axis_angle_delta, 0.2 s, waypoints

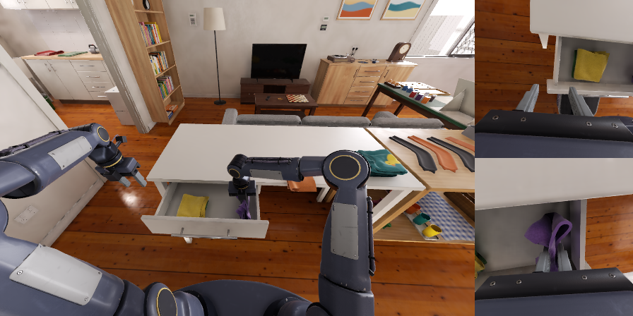R 461 -5 807, 0 -11 -99, 0 -99 11, 11. L 417 409 962, 10 -9 -99, 0 -100 9, 56. Base. Camera 57 5 1426, 75 4 -66, 5 -100 0

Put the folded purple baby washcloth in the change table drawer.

right position: 0.0 1.0 -0.4; rotation: -1.00 -0.04 0.00 3.5; gripper: 0.7
left position: 0.0 0.0 0.0
